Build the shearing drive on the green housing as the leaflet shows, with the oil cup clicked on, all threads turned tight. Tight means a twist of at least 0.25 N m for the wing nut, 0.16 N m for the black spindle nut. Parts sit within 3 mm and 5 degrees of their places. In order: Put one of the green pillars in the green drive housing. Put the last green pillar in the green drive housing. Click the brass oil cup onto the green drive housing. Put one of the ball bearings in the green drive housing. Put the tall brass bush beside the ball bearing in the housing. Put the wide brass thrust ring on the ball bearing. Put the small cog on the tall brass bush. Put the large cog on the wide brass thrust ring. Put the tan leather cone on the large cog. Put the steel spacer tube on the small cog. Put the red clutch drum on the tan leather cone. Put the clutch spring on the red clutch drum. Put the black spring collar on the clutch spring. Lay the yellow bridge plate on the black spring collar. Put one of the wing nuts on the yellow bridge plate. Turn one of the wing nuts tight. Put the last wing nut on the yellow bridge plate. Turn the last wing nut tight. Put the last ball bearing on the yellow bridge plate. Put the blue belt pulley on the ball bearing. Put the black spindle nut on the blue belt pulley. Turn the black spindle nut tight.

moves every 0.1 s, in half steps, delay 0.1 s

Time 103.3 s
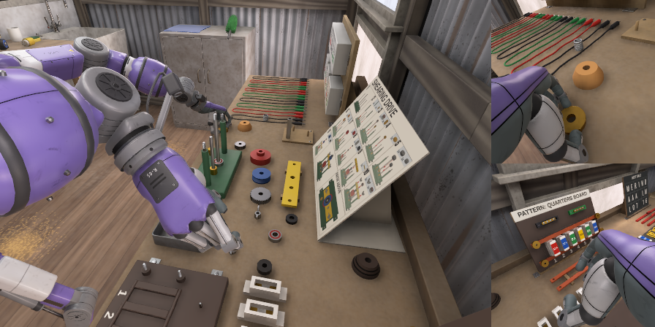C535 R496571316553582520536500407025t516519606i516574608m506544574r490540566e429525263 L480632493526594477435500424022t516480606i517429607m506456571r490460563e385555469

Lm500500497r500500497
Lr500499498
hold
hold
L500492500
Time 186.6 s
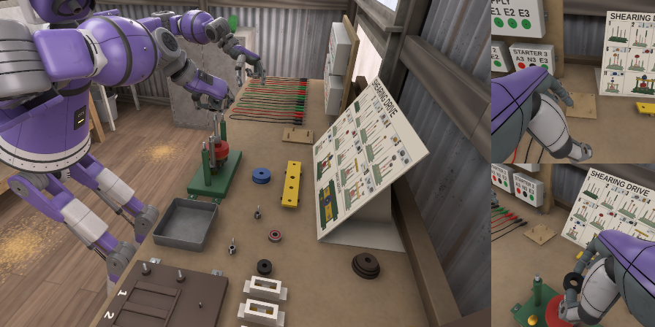C535 R481579429498594534600500505014t518526607i518566608m506544566r490542558e421524345 L508584498509582443401499483043t515493624i515414625m507456574r490460566e420548567

L513512540501482499500
L506506519500490500500
hold
hold
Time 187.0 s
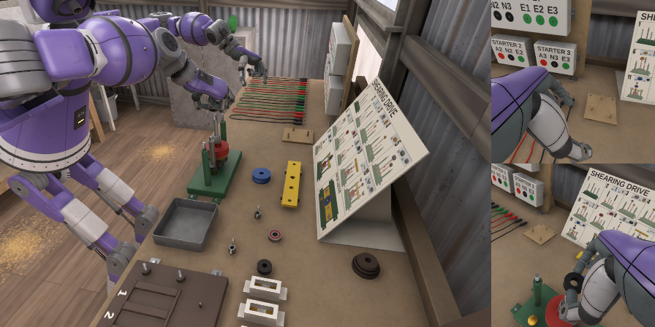C535 R481579429498594535600500505014t517526607i518566608m506544566r490542559e421524345 L510586505516582445404500472043t515493624i515414625m507456574r490460566e417549569

hold
L500500500
R500502500
R501506501
R501510501
R503512500
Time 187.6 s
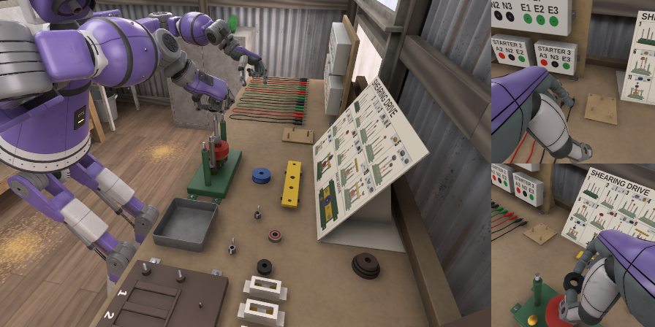C535 R481580429498594534600500505014t517526607i518566608m506544566r490542559e421525345 L510586505516582445404500472043t515493624i515414625m507456574r490460566e417549569

R501514499
R500516500
R500518500
R499520501e504506502
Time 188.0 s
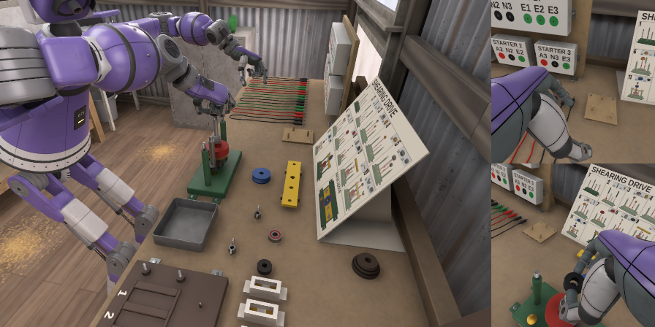C535 R481583429498594534600500505014t517526607i518566608m506544566r490542559e422526345 L510586505516582445404500472043t515493624i515414625m507456574r490460566e417549569

R500524500e504506502
R500528500
R500530500
R500542500
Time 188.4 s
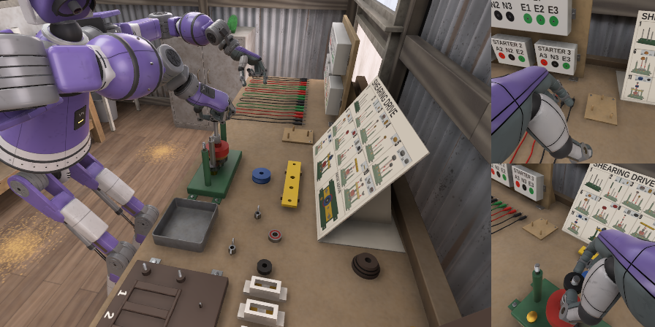C535 R481588429498594534600500505014t517526606i518566608m506544566r490542559e423528345 L510586505516582445404500472043t515493624i515414625m507456574r490460566e417549569

R500550500
R500546500
R500534500
R500518500
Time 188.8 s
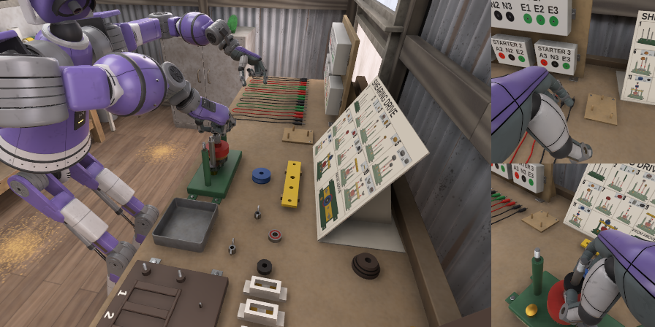C535 R481598429498594534600500505014t517526606i518566608m506544566r490542559e425534345 L510586505516582445404500472043t515493624i515414625m507456574r490460566e417549569

hold
hold
hold
Rt500501500i500498500
Rt501500500i500499500
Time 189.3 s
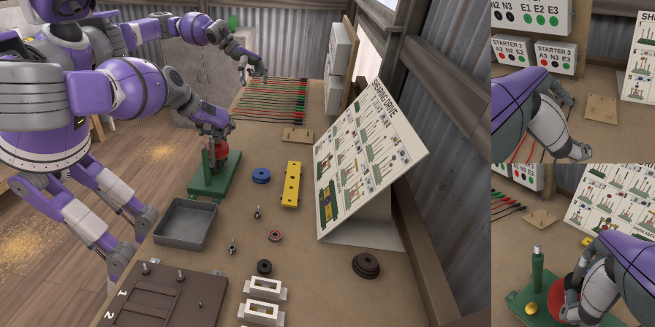C535 R481599429498594534600500505014t517526606i518566608m506544566r490542559e425535345 L510586505516582445404500472043t515493624i515414625m507456574r490460566e417549569

Rt500499500i500501500
Rt500498500i500502500
Rt499497500i500502500
Rt499497500i500503499
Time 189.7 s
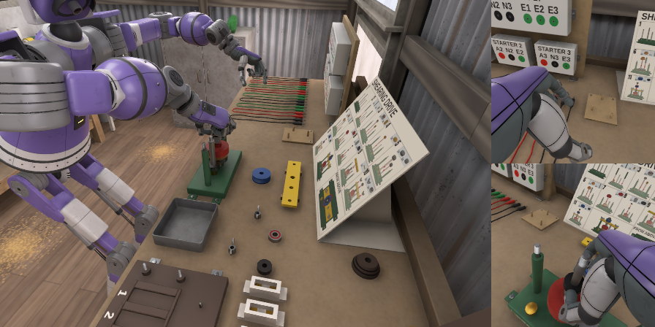C535 R481599429498594534600500505016t517525607i517567608m506544566r490542559e425535345 L510586505516582445404500472043t515493624i515414625m507456574r490460566e417549569

Rt499496499i499505499m500500503r500499503
Rt500498500m500499505r500499505
Rt500499500m500500506r500499505
Rm500500505r500499504
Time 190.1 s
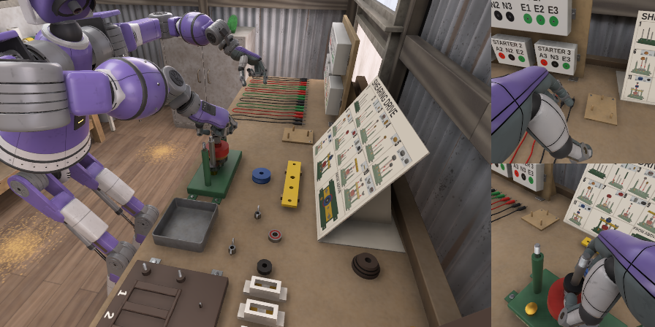C535 R481599429498594534600500505022t516521606i517572607m506544569r490541561e425535345 L510586505516582445404500472043t515493624i515414625m507456574r490460566e417549569

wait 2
Rr500500501
hold
R499498493
R501492480
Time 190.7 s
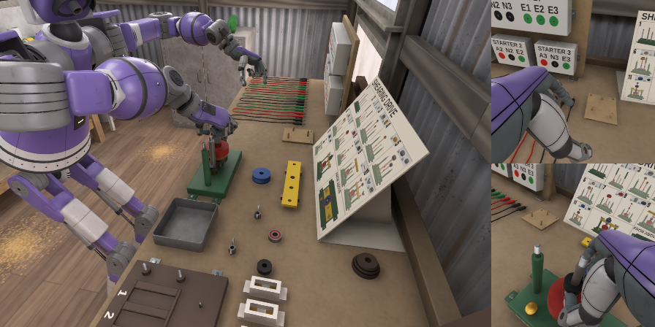C535 R481599429498594534600500505023t516521607i517573607m506544574r490540566e425535345 L510586505516582445404500472043t515493624i515414625m507456574r490460566e417549569

R503482468e474480481
R503470459e467474479
R503462459e464480476
R501466466e469482482
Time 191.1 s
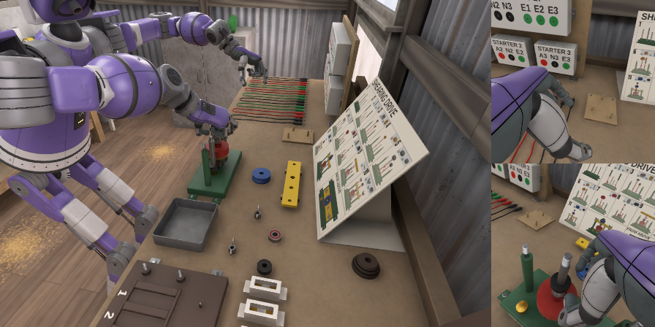C535 R481595423499594535600500505023t516521607i517573607m506544574r490540566e420532341 L510586505516582445404500472043t515493624i515414625m507456574r490460566e417549569

R502474479e480484491
Re492496494
hold
R500500500
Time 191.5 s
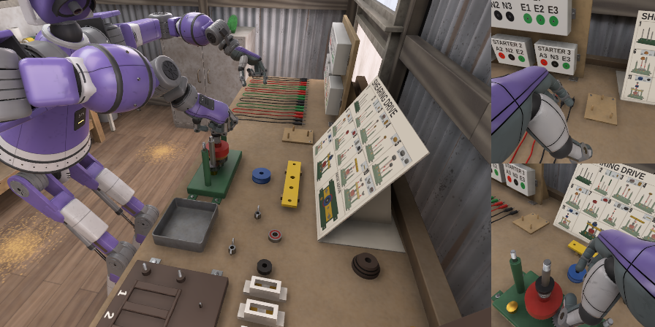C535 R482590418498594535600500505023t516521607i517573607m506544574r490540566e416530339 L510586505516582445404500472043t515493624i515414625m507456574r490460566e417549569

hold
Rt501500501i500501502
Rt501495508i498508510
Rt501484516i498520517
Rt501474516i499526514
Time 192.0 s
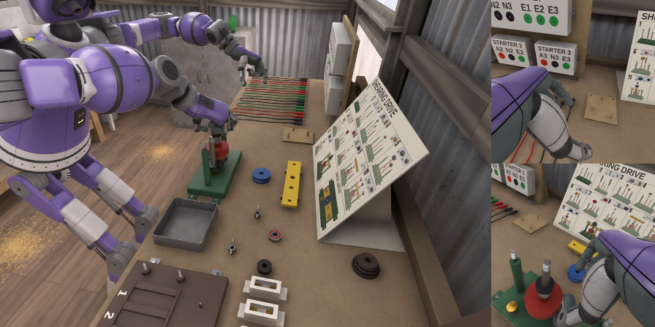C535 R482590418498594534600500505028t517518611i515578615m506544574r490540566e416530339 L510586505516582445404500472043t515493624i515414625m507456574r490460566e417549569

Rt501473508i501520506
Rt498484501i501512499
Rt497492499
hold
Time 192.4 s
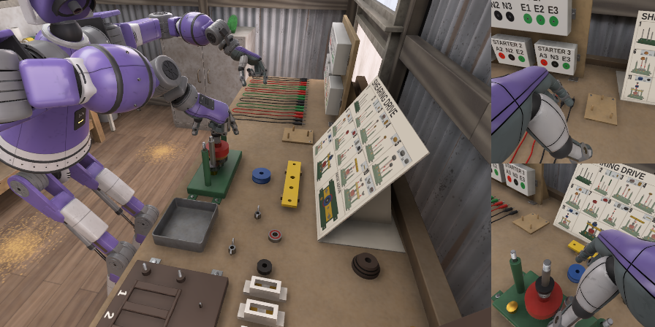C535 R482590418498594534600500505069t517490624i515604624m506544574r490540566e416530339 L510586505516582445404500472043t515493624i515414625m507456574r490460566e417549569

hold
Rt500499500
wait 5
R500486497503502500500t500503501i500494502
R506472495504504502500t500509502i500486502
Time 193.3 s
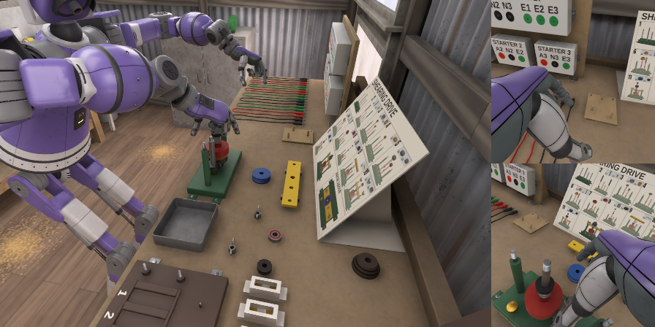C535 R481590418498594535600500505072t515488623i515605623m506544574r490540566e416530339 L510586505516582445404500472043t515493624i515414625m507456574r490460566e417549569

R534472484507508499500t500513501i500483501
R567484473510510499500t500512500i500487500
R590496465510510499500t500510500i500490500e519506512
R599504465510512499500t500511500
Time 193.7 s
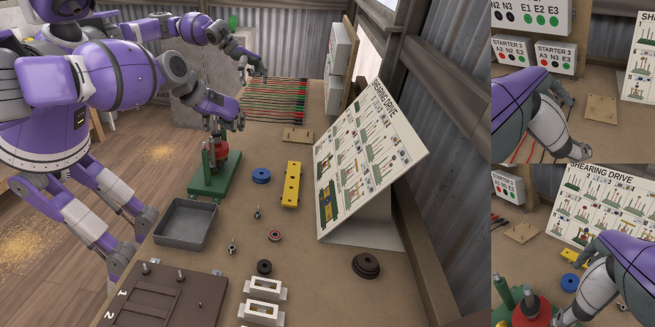C535 R491585414500592540600500499049t515501624i515587625m506544574r490540566e416530338 L510586505516582445404500472043t515493624i515414625m507456574r490460566e417549569

R597516467510512499500t500512500i500495500
R592530466511512498500t500501500i500499500
R586546469511512498500t500503500i500494500r500500499
R580560472511512498500t499500500i500498500r500500501
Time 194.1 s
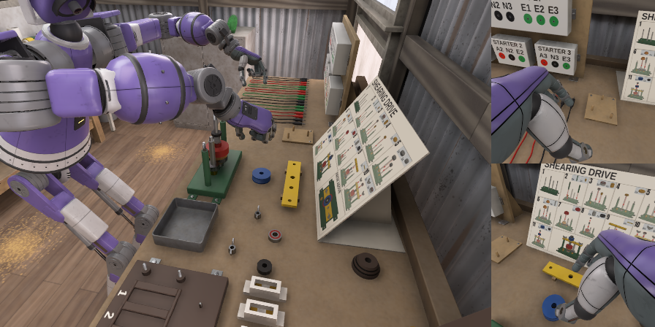C535 R511590407504588547600500491038t515510625i515582625m506544574r490540566e423534343 L510586505516582445404500472043t515493624i515414625m507456574r490460566e417549569

R570572475510512499500t500503500i500498500r500500501
R564580478510512499500t500499500i500499500r500500501e534552531
R559580481509512497500t500504500i500495500r500500499
R554576482509510497500t500501500i500501500r500500499
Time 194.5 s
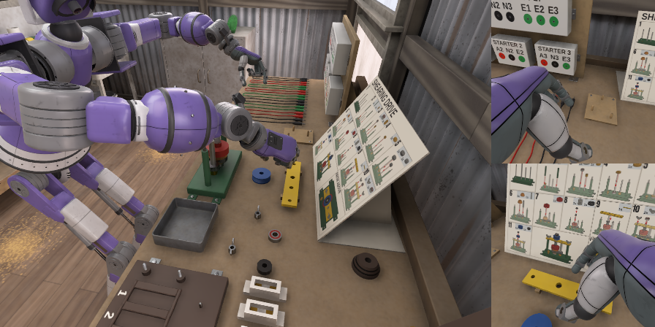C535 R525604403508585553599501483035t515511625i515579626m506544574r490540567e430545348 L510586505516582445404500472043t515493624i515414625m507456574r490460566e417549569

R543564484507508499500t500503500i500499500
R529542490504506499500t500501500i500503500
R514518495501504499500
hold
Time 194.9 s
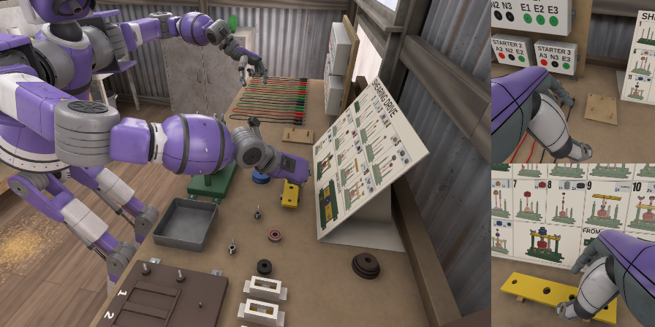C535 R533615400511582556598501479032t515514625i515578626m506544574r490540566e435556354 L510586505516582445404500472043t515493624i515414625m507456574r490460566e417549569

hold
hold
R504508510
R505516520501500499500
